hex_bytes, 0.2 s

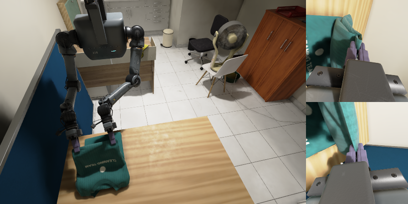R -443 847 372, 32 53 -79, 13 -85 -51, 7. L -238 848 424, 32 53 -78, 13 -84 -52, 9. Base. Camera 1838, 1 75 67, 100 -1 0

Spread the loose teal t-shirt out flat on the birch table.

7FF7517D0800800800F418037597CF7F0802805F17800800800
